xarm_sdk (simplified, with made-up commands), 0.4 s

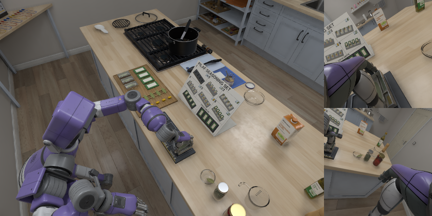R 414 -270 1170, 0 0 -100, 100 0 0, 96, tips 15 -12 123, 21 106 124, 4 106 125, -13 107 122. L 657 99 966, 6 -3 -100, -86 -50 -3, 92, tips 15 7 125, 21 -100 126, 4 -100 126, -12 -100 122. Base. Camera 539 -464 1953, 0 66 -75, 100 0 0
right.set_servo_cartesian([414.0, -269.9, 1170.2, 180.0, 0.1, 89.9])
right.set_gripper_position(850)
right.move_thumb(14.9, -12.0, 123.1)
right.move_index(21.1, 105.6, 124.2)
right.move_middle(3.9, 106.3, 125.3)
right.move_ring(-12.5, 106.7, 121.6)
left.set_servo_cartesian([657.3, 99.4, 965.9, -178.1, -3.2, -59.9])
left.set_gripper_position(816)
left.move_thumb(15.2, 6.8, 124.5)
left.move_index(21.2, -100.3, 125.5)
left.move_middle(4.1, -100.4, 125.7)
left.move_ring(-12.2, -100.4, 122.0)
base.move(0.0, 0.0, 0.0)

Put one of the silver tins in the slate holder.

right.set_servo_cartesian([414.1, -270.3, 1170.2, 179.9, 0.1, 89.9])
left.set_servo_cartesian([653.7, 99.5, 954.2, -177.5, -2.3, -60.5])
left.set_gripper_position(683)
left.move_thumb(14.8, -11.5, 126.6)
left.move_index(21.0, -89.6, 127.6)
left.move_middle(4.1, -95.6, 126.2)
left.move_ring(-11.7, -98.2, 121.9)
base.move(-0.1, 0.0, 0.0)
